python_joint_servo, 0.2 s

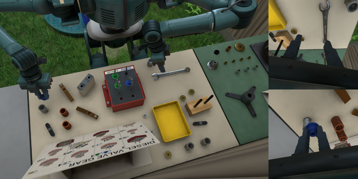R joints 88 105 -100 138 -110 72 -131, 296 -401 98, 24 -6 -97, 23 97 0, 19. L joints 106 27 -102 133 -86 98 -9, 306 133 164, 14 34 -93, -92 38 0, 52. Torso joints 393. Base. Camera 711 -156 881, -40 16 -90, 28 96 5
right.servo_j([1.537, 1.837, -1.751, 2.403, -1.914, 1.256, -2.293])
right.gripper.move(0.019)
left.servo_j([1.851, 0.473, -1.784, 2.317, -1.502, 1.713, -0.157])
left.gripper.move(0.052)
torso.move(0.393)
base.move(0.000, 0.000, 0.000)

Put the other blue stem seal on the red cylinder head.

right.servo_j([1.563, 1.637, -1.702, 2.403, -1.895, 1.356, -2.091])
right.gripper.move(0.009)
left.servo_j([1.793, 0.538, -1.864, 2.389, -1.483, 1.695, 0.227])
